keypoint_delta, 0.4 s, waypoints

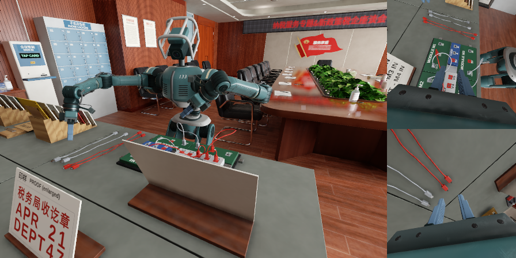R -580 364 782, -7 93 -36, 56 -26 -79, 33. L -37 244 764, -64 69 33, 46 0 89, 30. Base. Camera 512, 0 38 92, 100 1 0

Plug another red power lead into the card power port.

R497580473451485505476513524 L500500500500500500500500500 B500500500
